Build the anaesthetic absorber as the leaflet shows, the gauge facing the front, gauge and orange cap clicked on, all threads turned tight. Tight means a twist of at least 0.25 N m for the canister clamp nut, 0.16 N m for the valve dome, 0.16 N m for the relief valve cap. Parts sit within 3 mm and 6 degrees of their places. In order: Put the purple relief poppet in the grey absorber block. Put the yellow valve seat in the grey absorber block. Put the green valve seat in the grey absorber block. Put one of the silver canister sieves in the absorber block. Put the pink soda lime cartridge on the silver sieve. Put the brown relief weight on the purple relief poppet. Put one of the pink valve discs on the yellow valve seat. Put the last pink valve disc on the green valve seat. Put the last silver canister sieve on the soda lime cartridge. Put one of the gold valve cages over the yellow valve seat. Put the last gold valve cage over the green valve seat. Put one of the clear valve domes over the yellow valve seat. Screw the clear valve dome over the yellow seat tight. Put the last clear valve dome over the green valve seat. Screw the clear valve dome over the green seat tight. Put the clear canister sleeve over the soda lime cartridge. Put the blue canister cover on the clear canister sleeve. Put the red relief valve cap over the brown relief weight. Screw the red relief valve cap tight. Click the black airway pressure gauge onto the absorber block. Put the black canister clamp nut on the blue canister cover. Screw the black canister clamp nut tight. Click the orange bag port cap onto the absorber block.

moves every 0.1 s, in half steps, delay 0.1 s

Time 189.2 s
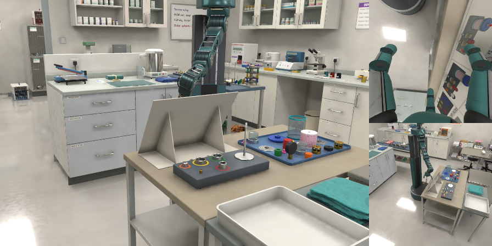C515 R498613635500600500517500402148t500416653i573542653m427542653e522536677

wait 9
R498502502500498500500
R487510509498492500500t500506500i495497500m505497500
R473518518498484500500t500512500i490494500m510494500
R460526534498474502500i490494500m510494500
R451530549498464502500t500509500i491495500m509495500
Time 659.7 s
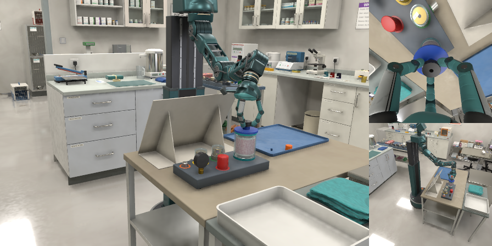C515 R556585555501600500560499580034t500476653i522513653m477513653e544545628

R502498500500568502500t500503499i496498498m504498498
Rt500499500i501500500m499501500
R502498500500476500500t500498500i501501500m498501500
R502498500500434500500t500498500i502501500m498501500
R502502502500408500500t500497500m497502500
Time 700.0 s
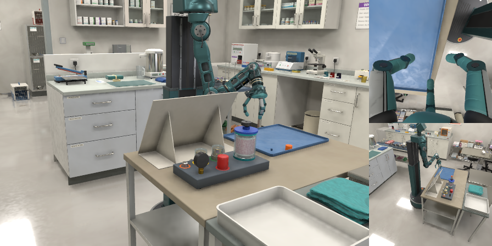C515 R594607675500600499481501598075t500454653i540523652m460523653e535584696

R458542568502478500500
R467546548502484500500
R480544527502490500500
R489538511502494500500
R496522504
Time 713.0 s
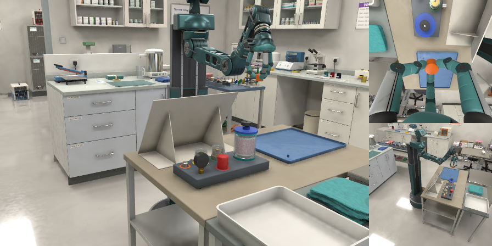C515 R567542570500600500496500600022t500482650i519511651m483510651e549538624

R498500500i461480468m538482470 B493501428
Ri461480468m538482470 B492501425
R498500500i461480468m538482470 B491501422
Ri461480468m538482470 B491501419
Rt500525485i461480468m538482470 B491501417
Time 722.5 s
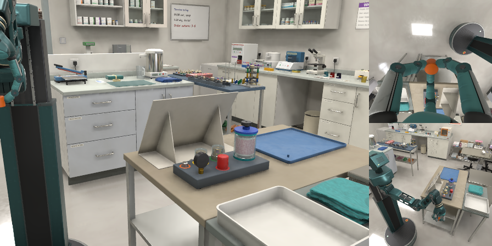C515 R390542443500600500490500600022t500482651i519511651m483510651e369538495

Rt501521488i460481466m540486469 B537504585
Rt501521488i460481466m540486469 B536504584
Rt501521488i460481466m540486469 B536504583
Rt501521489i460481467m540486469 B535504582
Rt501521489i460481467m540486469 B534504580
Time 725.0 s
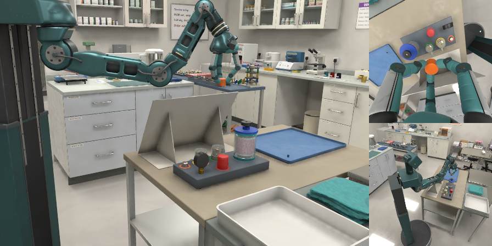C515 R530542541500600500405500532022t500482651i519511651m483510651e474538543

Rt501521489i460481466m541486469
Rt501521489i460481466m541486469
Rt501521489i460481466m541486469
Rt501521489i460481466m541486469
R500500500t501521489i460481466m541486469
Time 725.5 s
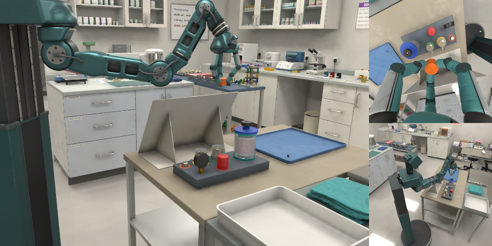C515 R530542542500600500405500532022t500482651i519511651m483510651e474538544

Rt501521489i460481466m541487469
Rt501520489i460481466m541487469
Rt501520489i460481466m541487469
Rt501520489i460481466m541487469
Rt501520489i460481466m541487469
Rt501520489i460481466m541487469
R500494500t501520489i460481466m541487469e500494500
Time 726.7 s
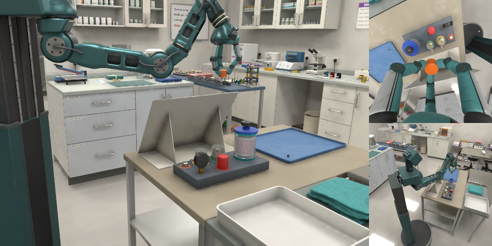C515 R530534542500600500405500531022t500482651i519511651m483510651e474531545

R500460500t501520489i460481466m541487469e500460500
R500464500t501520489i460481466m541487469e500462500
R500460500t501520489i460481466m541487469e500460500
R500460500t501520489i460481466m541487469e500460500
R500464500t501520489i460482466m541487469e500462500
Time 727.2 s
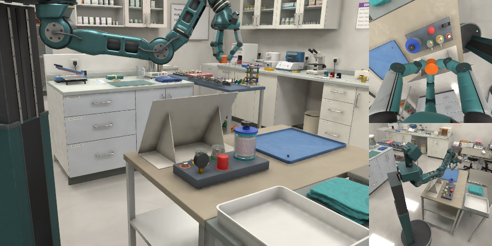C515 R530522542500600500405500531022t500482651i519511651m483510651e475519545

R500472500t501520489i460482466m541487469e498472500
R500486500t501520489i460482466m541487469
Rt501520489i460482466m541487469
Rt501520489i460482466m541487469
Rt501520489i460482466m541487469
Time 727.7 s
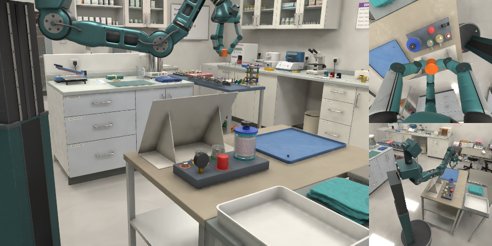C515 R530517542500600500405500531022t500482651i519511651m483510651e474513545

Rt501520489i460482466m541487469
R500500498t501520490i460482466m541487469
R506508496500506500500t501520490i460482466m541487469
R516522495500512500500t501520489i460482466m541487469
R529538492500518500500t501520489i460482466m541487469
R539550488500524500500t501520489i460482466m541487469
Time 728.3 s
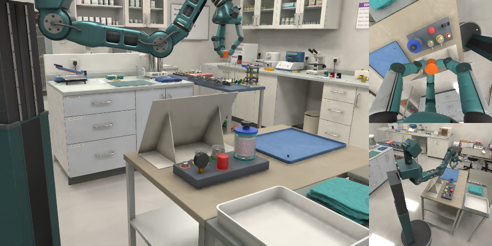C515 R532519542500600500406500535022t500482651i518511651m483510651e474513544

R541558484500530500500t501520489i460482466m541487469
R535560482500532500500t501520489i460482466m541487469
R519554479500528498500t501520489i460482466m541487469
R499544480500522498500t501520489i460482466m541487469
R473540480t501520489i460482466m541487469
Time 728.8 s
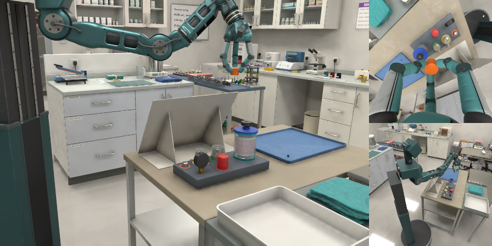C515 R540533538499600500417500556022t500482651i518511651m483510651e474516543

R451542481t501520489i460482466m541487469
R429550482498494500500t501520490i460482466m541487469
R417556485498486500500t501520490i460482466m541487469
R413562489500480502500t501520489i460482466m541488469
R412566491500478502500t501520489i460482466m541488469
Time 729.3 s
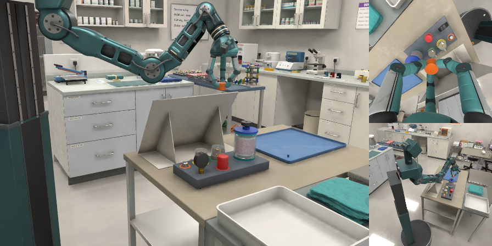C515 R527547533501600499419501558022t500482651i518511651m483510651e466537541

R414570493500476502500t501520489i460482466m541488469
R420574495500476502500t501520489i460482466m541488469
R430580496500480502500t501520489i460482466m541488469
R438586496500482502500t501520489i460482466m541488469
R454582497500486502500t501520489i460482466m541488469
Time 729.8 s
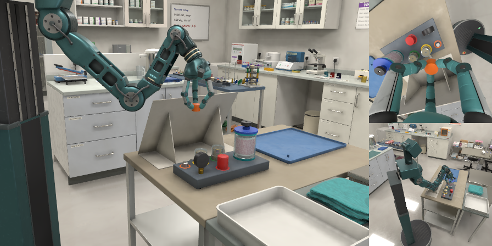C515 R505566531501600499409501541022t500482651i518511651m483510651e448561538

R470572498502492502500t501520490i460482466m541488469
R486558499502496500500t501520490i460482466m541488469
R494544500500498500500t501520489i460482466m541488469
R498524500t501520489i460482466m541488469
Rt501520489i460482466m541488469
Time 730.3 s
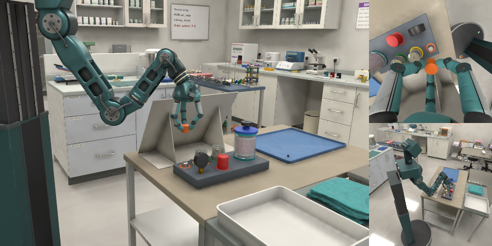C515 R497584530500600500406500533022t500482651i518511651m483510651e433572537

Rt501520489i460482466m541488469
Rt501520489i460482466m541488469
R500500500t501520490i460482467m541488470
R500508500t501519490i459482466m541488469
R500522500t501519490i459482466m541488469e498518500
R500536500t501519489i459482466m541488469e500536500
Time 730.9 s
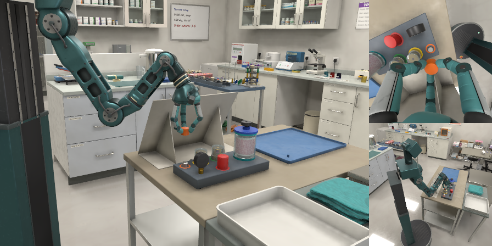C515 R497586530500600500406500533022t500482651i518511651m483510651e432572537

R500548500t501520490i460482467m541488470e498546500
R502554500t501519490i460482466m541488469e494546500
R500548500t501519490i459482466m541488469e496544500
R500542500t501519490i459482466m541488469e498542500
R500538500t501519490i459482466m541488469e502540500
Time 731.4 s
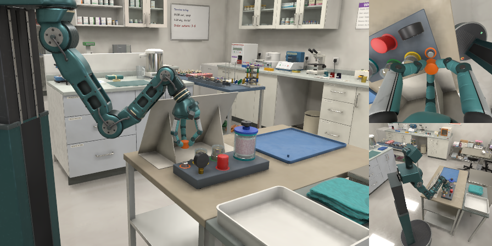C515 R497599530500600500406500533022t500482651i518511651m483510651e431583537

R500540500t501519490i459482466m541488469e500542500
R500540500t501519490i459482466m541488469e500542500
R500536500t501519490i459482466m541488469e502540500
R500526500t501519490i459482466m541488469e508536500
Rt501519490i459482466m541488469
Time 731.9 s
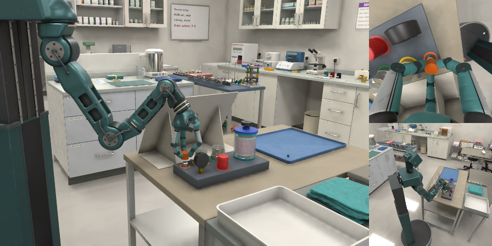C515 R497609531500600500406500533022t500482651i518511651m483510651e432594537

Rt501519490i459482466m541488469
Rt501519490i459482466m541488469
Rt501519490i459482466m541488469
Rt501519490i459482466m541488469
Rt501519490i459482466m541488469
R502504500t501519490i459482466m541488469
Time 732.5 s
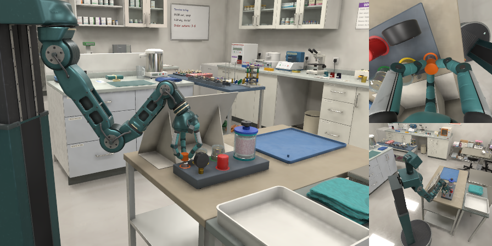C515 R497609530500600500406500533022t500482651i518511651m483510651e432597537

R502506502t501519490i459482466m541488469
R500508502t501519490i459482466m541488469
R500510500t501519490i459482466m541488469
R500514500t501519490i459482466m541488469
R500516500t501519490i459482466m541488469
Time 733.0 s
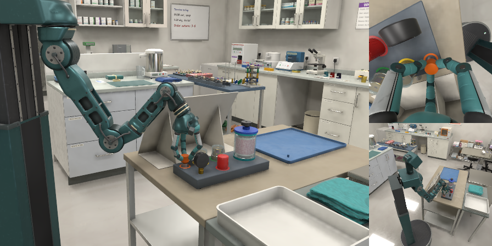C515 R498611531500600500406500533022t500482651i518511651m483510651e432597537

R500512500t501519490i459482466m541489469
R500508500t501519490i459482466m541489469
Rt501519490i459482466m541489469
Rt501519490i459482466m541489469
Rt501519490i459482466m541489469
Rt501519490i459482466m541489469
Rt501519490i459482466m541489469
R500506500t501519490i459482466m541489469
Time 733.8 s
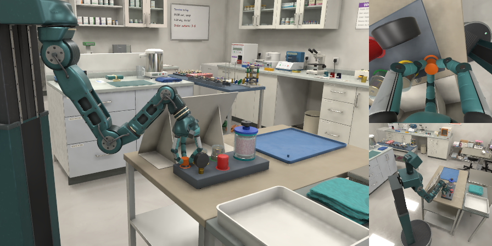C515 R498614531500600500406500533022t500482651i518511651m483510651e430598537

R500510500t501519490i459482466m541489469
R500512500t501519490i459482466m541489469
R500512500t501519490i459482466m541489469
R500512500t501519490i459482467m541489470
R500514500t501519490i459482467m541489470
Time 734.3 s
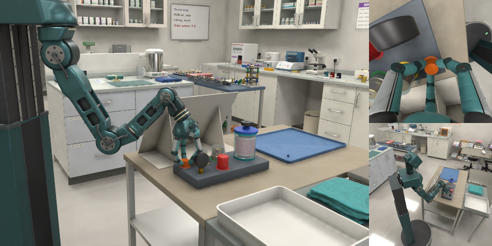C515 R498616531500600500406500533022t500482651i518511651m483510651e429599537

R500518500t501519490i459482467m541489470
R500522498t501519490i459482467m541489470
R500526498t501519490i459482467m541489470
R500530500t500528482i464479472m536479471
R498534498
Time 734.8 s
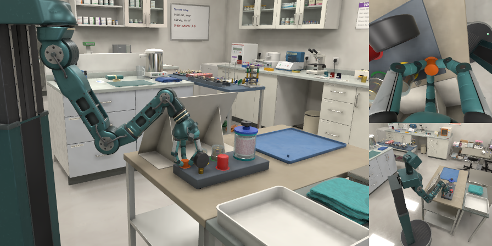C515 R498617531502600500406502533022t500482651i518511650m483510650e428599537

R498538498
R506504498500500502500 B500500500
hold
hold
R502504500500500498500
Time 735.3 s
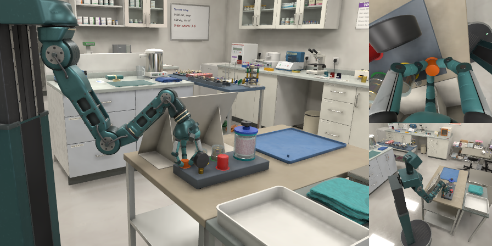C515 R498617531501600499406501533021t500484649i519511651m483510651e429599537

hold
hold
R504500498
R504496498
R504492498
R504490498
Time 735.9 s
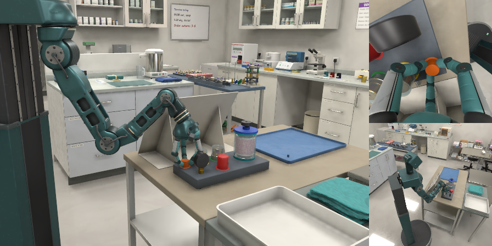C515 R498617531501600500406501533022t500484649i519511651m483510651e429599537

hold
R504490500t500525484i462478470
hold
hold
R500500500500500500500
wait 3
Rt500516492i475486485m524486485
Rt500503499i495497498m505497498
Rt500499500i501500500m499500500
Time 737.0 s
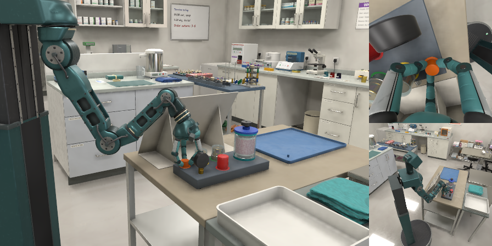C515 R498616531501600500406501533022t500484650i519511651m483510651e429599537

R500500500t500499500
Rt500499500i501501500m499501500
Rt500498500i501501500m499501500
Rt500497499i502501499m498501499
hold
Ri501501500
Rt500497501i500500501m497501501
R500494500t500496502i500500501
R502482500t500495503i500500501
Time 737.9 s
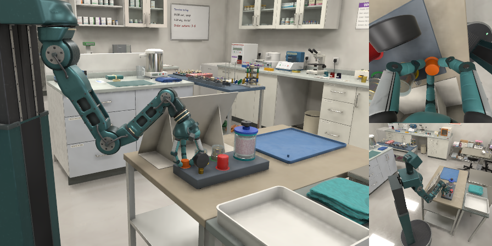C515 R498616531501600500406501533032t500478650i523513651m479512651e429599537

R504468498t500491502i505503501m494503501
R502460498t500487501i510506501m489506501
R500456500t500487500i511506500m488507500
R500452500
R500450500
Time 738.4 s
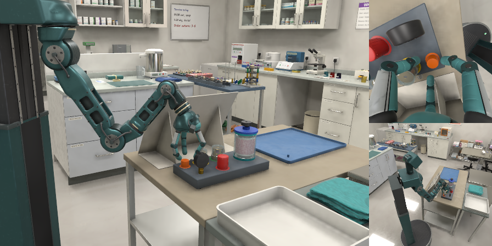C515 R499608531501600500406501533055t500464652i531518653m469518653e434596537

R500454500
R500462500
R500470500
R500480500
R500490500
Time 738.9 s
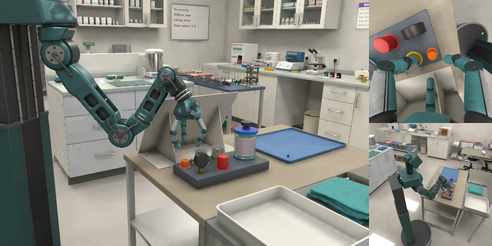C515 R499597531501600500406501533064t500460652i535520652m465520652e441591537

hold
hold
hold
hold
hold
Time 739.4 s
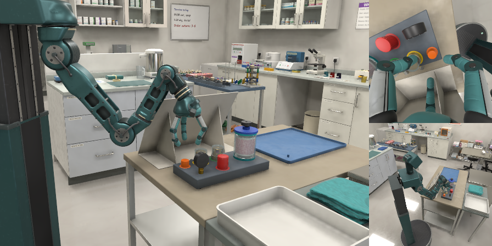C515 R499596531501600500406501533064t500460652i535520652m465520652e442591537

hold
hold
hold
hold
hold
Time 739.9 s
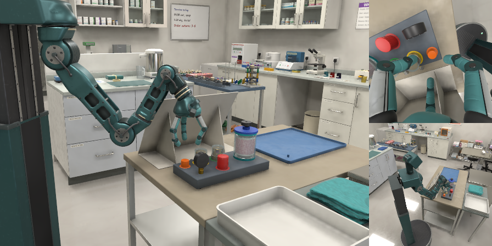C515 R499596531501600500406501533064t500460652i535520652m465520652e442591537

done
